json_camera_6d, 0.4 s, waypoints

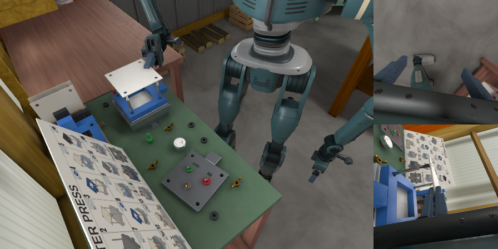R -134 -197 847, -16 75 -64, -7 -65 -75, 2. L 594 212 1135, 7 65 76, -60 63 -48, 110. Camera 1533, -7 -65 -75
{"right": {"position": [-0.134, -0.197, 0.847], "rotation": [0.984, 0.079, -0.161, -0.071, -0.653, -0.754], "gripper": 0.002}, "left": {"position": [0.594, 0.212, 1.135], "rotation": [0.794, 0.427, -0.433, -0.604, 0.634, -0.483], "gripper": 0.110}}

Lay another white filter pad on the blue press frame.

{"right": {"position": [-0.130, -0.161, 0.888], "rotation": [0.977, 0.040, -0.207, -0.141, -0.608, -0.781], "gripper": 0.000}, "left": {"position": [0.594, 0.212, 1.135], "rotation": [0.794, 0.427, -0.433, -0.604, 0.634, -0.483], "gripper": 0.110}}
